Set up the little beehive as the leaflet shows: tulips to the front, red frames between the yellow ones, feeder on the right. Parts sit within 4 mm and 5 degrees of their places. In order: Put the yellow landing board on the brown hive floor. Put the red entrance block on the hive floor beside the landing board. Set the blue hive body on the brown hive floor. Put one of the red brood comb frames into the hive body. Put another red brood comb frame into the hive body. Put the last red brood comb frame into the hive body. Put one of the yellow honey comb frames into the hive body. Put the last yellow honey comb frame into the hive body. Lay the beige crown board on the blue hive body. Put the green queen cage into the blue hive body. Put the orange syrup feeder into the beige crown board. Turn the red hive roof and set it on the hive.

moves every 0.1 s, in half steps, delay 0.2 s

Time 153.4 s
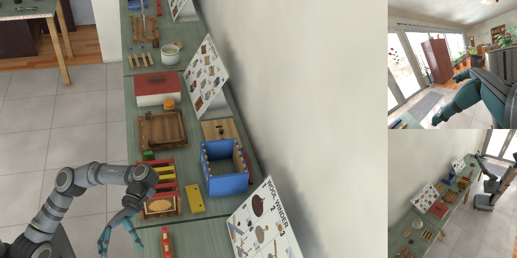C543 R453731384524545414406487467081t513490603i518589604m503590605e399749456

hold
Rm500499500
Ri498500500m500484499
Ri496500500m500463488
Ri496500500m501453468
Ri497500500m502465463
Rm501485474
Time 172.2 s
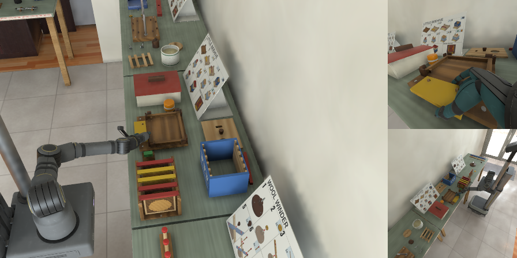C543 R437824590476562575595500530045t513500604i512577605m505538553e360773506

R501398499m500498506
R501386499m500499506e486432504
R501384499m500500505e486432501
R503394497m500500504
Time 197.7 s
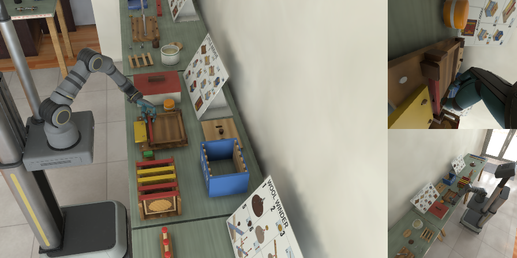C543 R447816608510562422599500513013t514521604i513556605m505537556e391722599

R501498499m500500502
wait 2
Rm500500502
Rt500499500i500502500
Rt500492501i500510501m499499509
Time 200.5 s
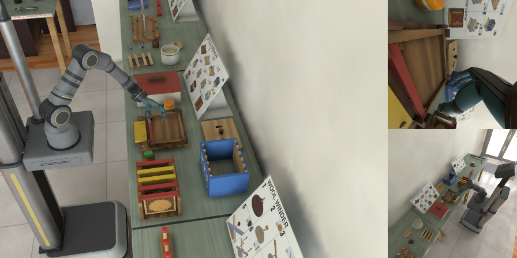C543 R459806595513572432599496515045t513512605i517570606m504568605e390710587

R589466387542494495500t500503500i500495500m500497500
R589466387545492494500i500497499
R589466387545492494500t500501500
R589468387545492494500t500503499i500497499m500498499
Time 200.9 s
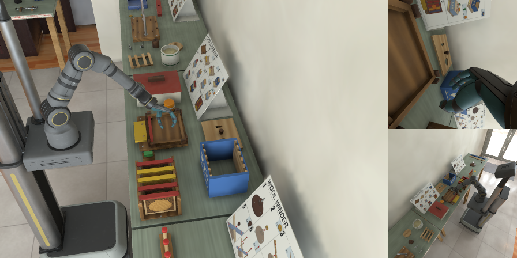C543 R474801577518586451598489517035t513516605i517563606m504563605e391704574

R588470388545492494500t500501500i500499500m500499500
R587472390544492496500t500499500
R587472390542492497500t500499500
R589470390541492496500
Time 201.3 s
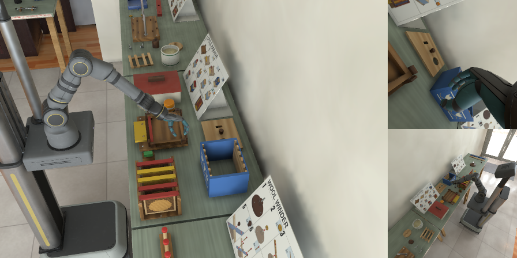C543 R489797560522595476597482518032t513517604i517562605m504562605e395704560

R591468388541494493500
R590470392538496493500
R582478401532496494500
R573490415527496494500
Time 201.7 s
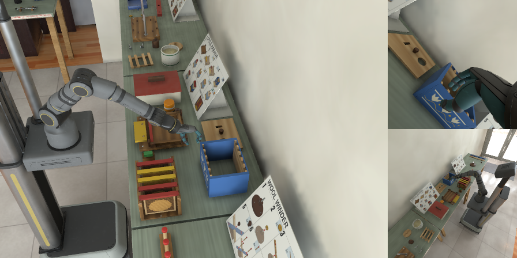C543 R503793543523597498596478517033t513517604i517562605m504562605e400712536

R557506433518498495500
R541520451512498495500
R524520473
R512512489504500498500
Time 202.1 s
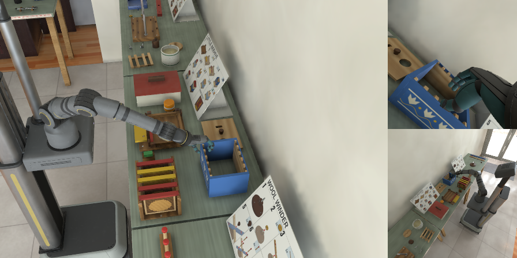C543 R513793531525596510595474516033t513517604i517562605m504562605e405724526

R505502497
hold
hold
R499520501
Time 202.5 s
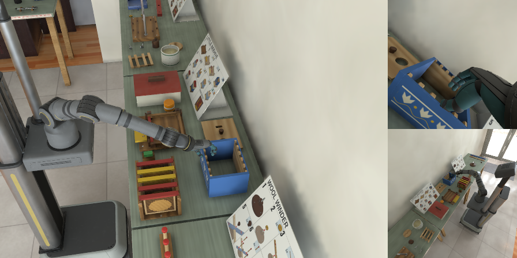C543 R515794529525596512595473516033t513517604i517562605m504562605e406727524

R497544503499500499500
R499572501
R499586501
R500588500
R500580500
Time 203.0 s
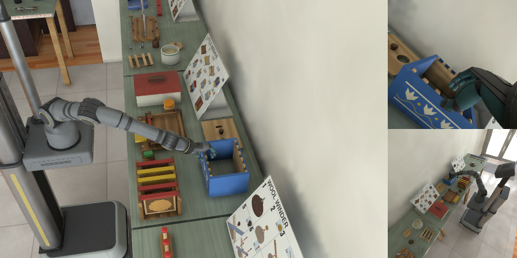C543 R515802530526596511595472516033t513517604i517562605m504562605e408732522

R500564497
R500548500
R500528500
hold
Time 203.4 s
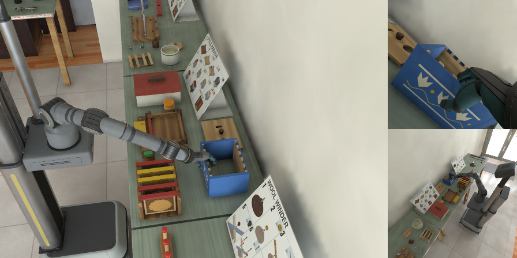C543 R515815529526596511595472516033t513517604i517562605m504562605e409741519

hold
hold
Rt500502500i500498500m500497500
Rt500505500i500496500m500495500
Rm500495500
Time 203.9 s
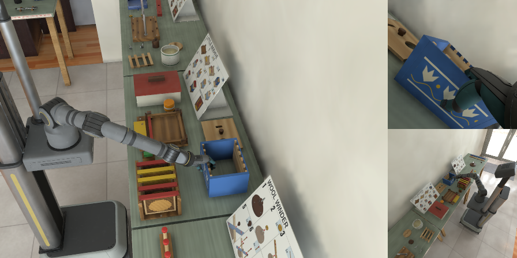C543 R515817529526596511595472516032t513517604i517561605m504561605e409742519

Rt500504500i500496500m500495500
Rt500504500i500496500m500495500
Ri500496500m500495500
Rt500504500i500496500m500495500
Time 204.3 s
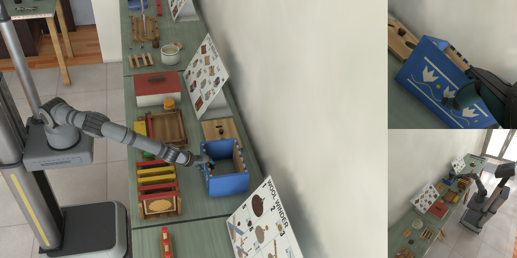C543 R515817529526596511595472516021t513522604i517556605m504555605e409742519

Rt500504500i500496500m500495500
Rt500499500i500496500m500495500
Ri500496500m500494500
Ri500496500m500500499
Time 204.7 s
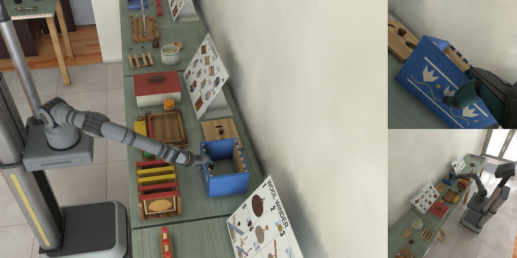C543 R515817529526596511595472516014t513524605i517551605m504549606e409742519

Ri500496500
Rt500505499i500498499m500496498
Rt501513497i500494497m500493498
Rt502520494i500489495m500491497
Rt502520493i499489495m500491496
Ri499489495m500491496
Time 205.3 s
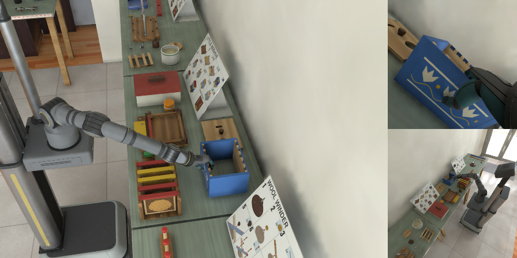C543 R515817530526596511595473516010t513526604i517548604m503548606e410742519

hold
R500496500m501490496
R500480500
R500460500
R500432500
R500410500
R500390500i500491497m500493496
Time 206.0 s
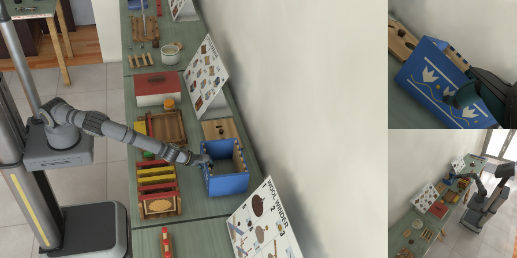C543 R515814530525596511595473516010t513525604i517547604m503546606e409738520

R497376500
R499378501
R499386501
R500404500
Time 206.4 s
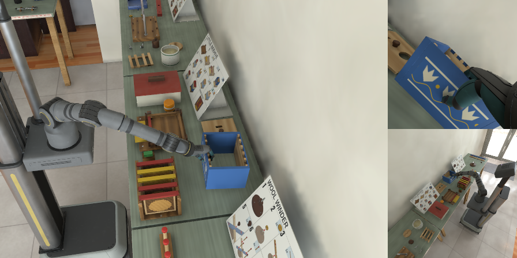C543 R515797530525596511595473516010t513524604i518547604m503545606e406727525

R500418500
R500444500
hold
Rt500521493m501492496
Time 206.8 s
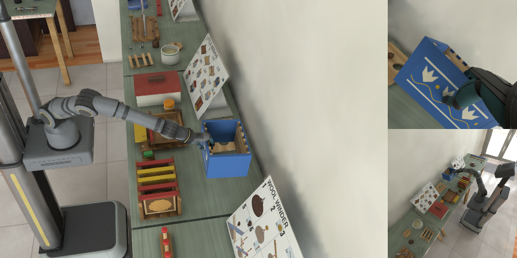C543 R514782530525596511595474516010t513524604i518547604m503546605e404720528

hold
R500494500500500494500
hold
hold
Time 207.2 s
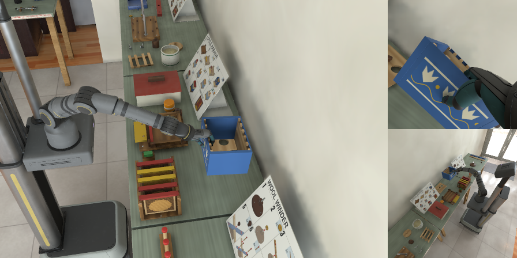C543 R515780530525596511595474516010t513524604i518547604m502546606e404720529

hold
B496501500
R499496499 B484504500
B469508500
